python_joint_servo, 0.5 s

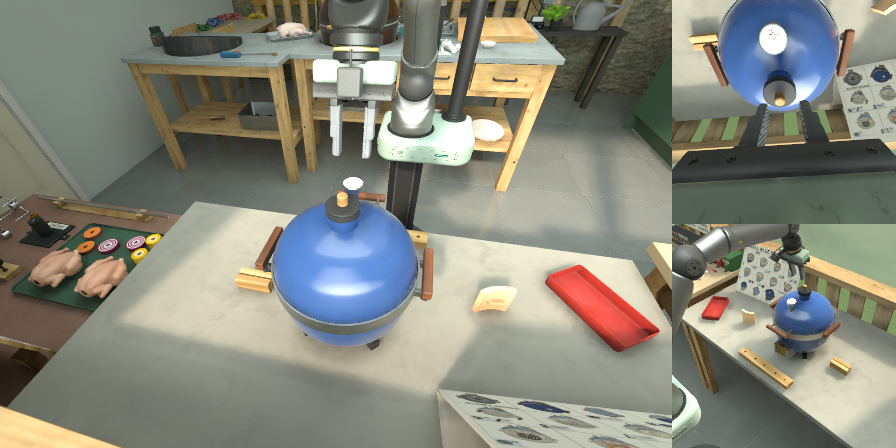R joints 1 33 -12 61 9 73 -12, 688 -76 404, 26 0 -97, 0 100 0, 36. Torso joints 528. Base. Camera 1110 15 644, -70 -21 -68, -24 97 -4
arm.servo_j([0.016, 0.568, -0.201, 1.058, 0.160, 1.271, -0.202])
arm.gripper.move(0.036)
torso.move(0.528)
base.move(0.000, 0.000, 0.000)

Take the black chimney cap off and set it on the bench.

arm.servo_j([0.036, 0.689, -0.192, 0.972, 0.174, 1.235, -0.199])
